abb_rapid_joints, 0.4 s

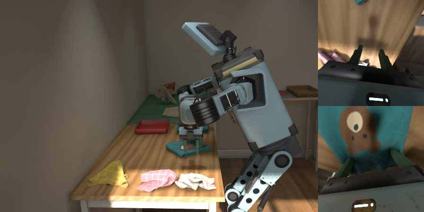R joints 94 19 -101 122 64 -85 69, 301 -27 802, 0 1 -100, 60 -80 -1, 109. L joints 108 60 -105 140 72 -79 -10, 311 234 862, -1 0 -100, -100 3 1, 47. Torso joints 430. Base. Camera 253 1685 1430, 14 -97 -22, -99 -13 -6
T_ROB_R: MoveAbsJ [93.8,18.6,-101.2,121.5,64.4,-85.2,68.7], vmax, fine, tool0;
T_ROB_R: g_MoveTo 109.4;
T_ROB_L: MoveAbsJ [107.7,60.4,-105.2,140.5,72.2,-79.5,-9.9], vmax, fine, tool0;
T_ROB_L: g_MoveTo 47.5;
Set_torso [430.1];
Set_base [0.0,0.0,0.0];

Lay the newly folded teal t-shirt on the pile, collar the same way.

T_ROB_R: MoveAbsJ [95.5,19.8,-102.4,121.1,65.4,-83.2,56.3], vmax, fine, tool0;
T_ROB_R: g_MoveTo 109.5;
